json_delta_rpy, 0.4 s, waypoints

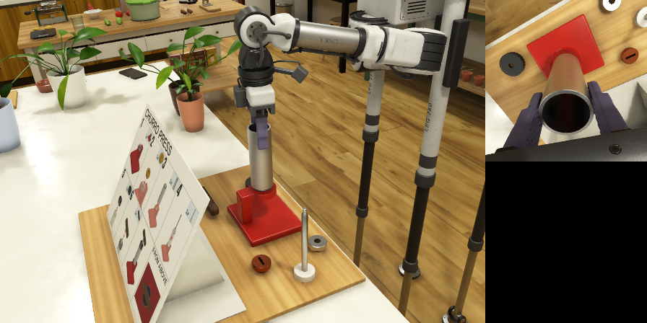R 684 321 232, 0 0 -100, 12 99 0, 49. Base. Camera 911 1082 648, -21 -83 -51, -96 28 -7

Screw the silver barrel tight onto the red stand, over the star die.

{"arm": {"position": {"x": 0.5, "y": 1.4, "z": -1.1}, "rotation": {"roll": 0.5, "pitch": 0.2, "yaw": -56.7}, "grip": 0.35}}
